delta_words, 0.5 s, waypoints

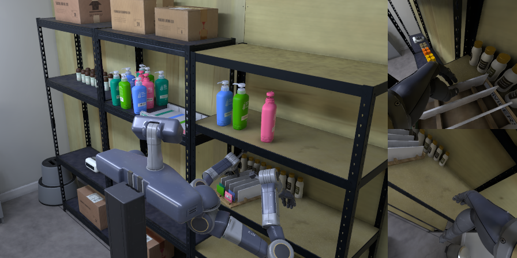R 369 955 1459, 0 100 0, 73 0 69, 96, tips 15 -12 123, 21 106 124, 4 106 125, -13 107 122, -28 104 102. L 244 1065 1985, 46 85 27, 51 0 -86, 12, tips 15 -33 125, 23 -60 125, 6 -61 125, -10 -40 66, -22 -39 60. Base. Camera 1139, 0 37 93, 100 0 0

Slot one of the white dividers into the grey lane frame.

R right 0 tipaway 0 L left 1 down 2 near 1 close 11t500494500i500505500m500505500r500500500l501500500 B500500500
